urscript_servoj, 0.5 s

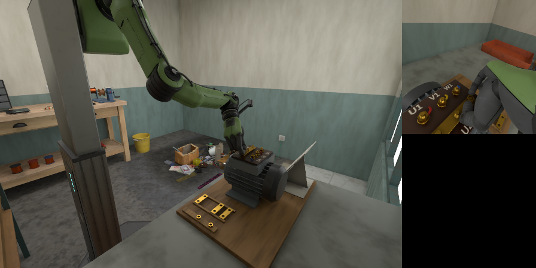R joints -7 38 83 -106 156, 265 -549 190, 8 -39 -92, -91 -41 10, 7, tips 18 31 106, 18 62 108, 6 45 63, -10 42 56. Torso joints 944. Base. Camera -271 -861 469, 68 66 -32, 70 -72 -1
servoj([-0.1160, 0.6586, 1.4422, -1.8535, 2.7282])
rq_move(236)
set_thumb([0.018, 0.031, 0.106])
set_index([0.018, 0.062, 0.108])
set_middle([0.006, 0.045, 0.063])
set_ring([-0.010, 0.042, 0.056])
set_torso([0.944])
set_base([0.000, 0.000, 0.0000])

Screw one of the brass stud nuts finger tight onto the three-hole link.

servoj([-0.2381, 0.7035, 1.5604, -1.7370, 2.5622])
rq_move(232)
set_thumb([0.018, 0.030, 0.106])
set_index([0.018, 0.064, 0.108])
set_middle([0.006, 0.043, 0.072])
set_ring([-0.010, 0.041, 0.065])
set_base([0.000, 0.000, -0.0002])
